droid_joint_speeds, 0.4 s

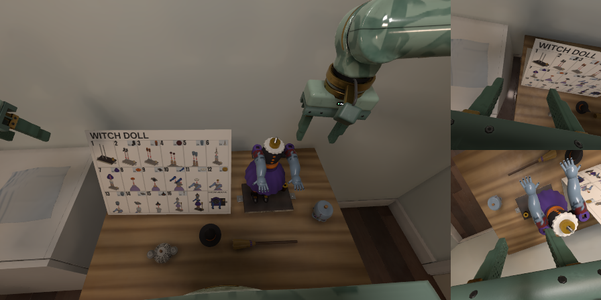R joints 122 50 -116 119 130 -92 101, 404 -220 356, 1 1 -100, 17 99 1, 59. L joints 55 83 -40 121 113 -101 -118, 424 395 374, 34 -4 -94, -9 -100 1, 68. Torso joints 390. Base. Head -3 52. Camera 124 -4 679, 61 -4 -79, -6 -100 0

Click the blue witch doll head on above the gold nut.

[-0.50, 0.45, -0.13, 0.16, -0.75, 0.27, -0.42, 0.39, 0.00, 0.00, 0.00, 0.00, 0.00, 0.00, 0.00, 0.38, 0.000, 0.000, 0.000, 0.000, 0.00, 0.00]
